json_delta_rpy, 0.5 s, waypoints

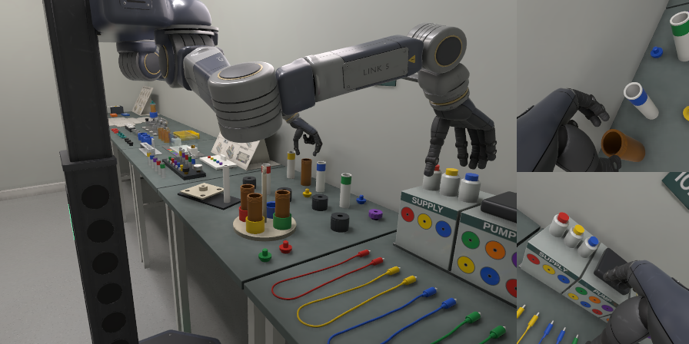R 451 -572 1063, 0 0 -100, 100 0 0, 96, tips 15 -12 123, 21 106 124, 4 106 125, -13 107 122, -28 104 102. L 667 132 918, -1 -1 -100, -79 61 0, 49, tips 15 -15 124, 24 -79 126, 6 -79 125, -10 -40 66, -21 -39 60. Base. Camera -180 -942 1245, 48 83 -29, 86 -51 -1

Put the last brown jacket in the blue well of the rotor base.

{"right": {"position": {"x": -0.3, "y": -0.4, "z": 0.0}}, "left": {"position": {"x": 4.7, "y": 5.1, "z": -11.4}, "rotation": {"roll": 0.3, "pitch": -0.3, "yaw": -0.3}, "thumb": {"thumb_x": 0.1, "thumb_y": 0.3, "thumb_z": 0.0}, "index": {"index_x": 0.0, "index_y": -0.2, "index_z": 0.0}, "middle": {"middle_x": 0.0, "middle_y": -0.4, "middle_z": 0.0}, "little": {"little_x": 0.3, "little_y": -0.2, "little_z": -0.2}}}
